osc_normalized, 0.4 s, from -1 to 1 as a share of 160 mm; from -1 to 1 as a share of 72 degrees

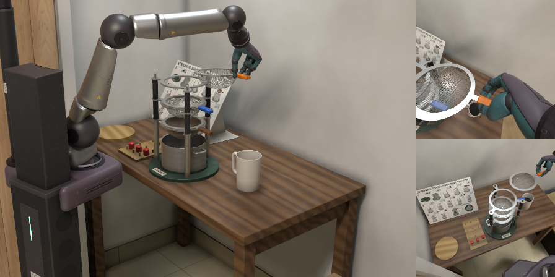R 502 -292 421, -1 29 -96, 96 -25 -8, 16, tips 15 30 124, 24 62 125, 6 62 125, -10 42 56, -22 41 51. Base. Camera -1103 -1334 937, 75 55 -36, 59 -81 1

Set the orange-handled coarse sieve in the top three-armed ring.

[-0.011, 0.575, -0.077, 0.004, -0.003, 0.000, 0.97, 0.000, 0.000, 0.000, 0.000, 0.000, 0.000, 0.000, 0.000, 0.000, 0.000, 0.000, 0.000, 0.000, 0.000, 0.000, 0.000, 0.000, 0.000]
